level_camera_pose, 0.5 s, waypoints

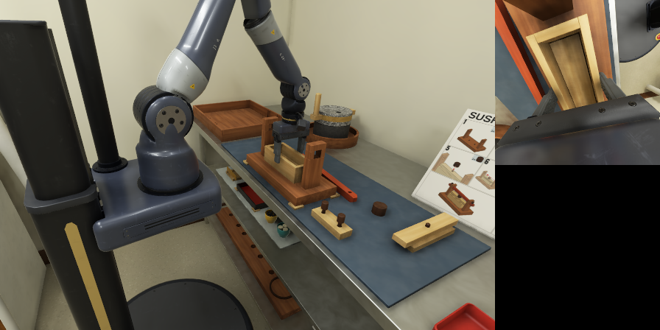R 144 383 816, 0 100 0, -90 0 -45, 77. Base. Camera 471, 1 46 89, 100 -2 0
R536596454500600500410500455077 B500500500

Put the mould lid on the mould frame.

R536596454500600500410500456092
